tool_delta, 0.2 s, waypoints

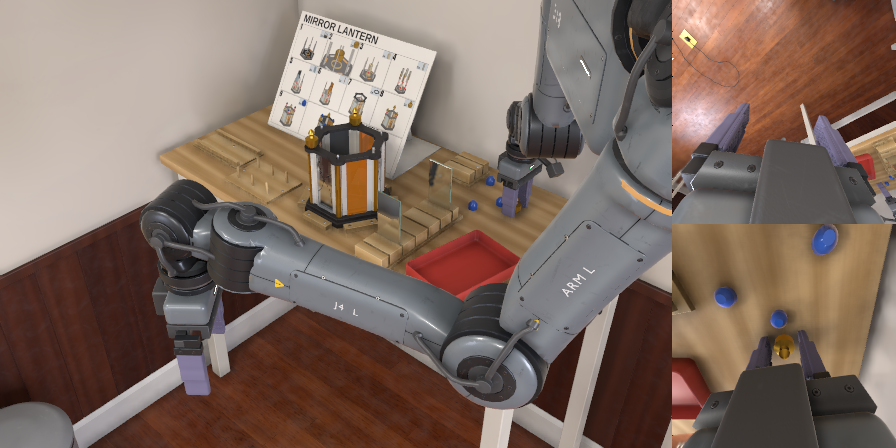R 361 903 1309, 0 100 0, 70 0 71, 40. L -182 671 659, 0 100 0, 5 0 100, 94. Base. Camera 917, -2 58 81, 100 3 0

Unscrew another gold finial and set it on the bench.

R500500493500500500500 L500500500 B500500500
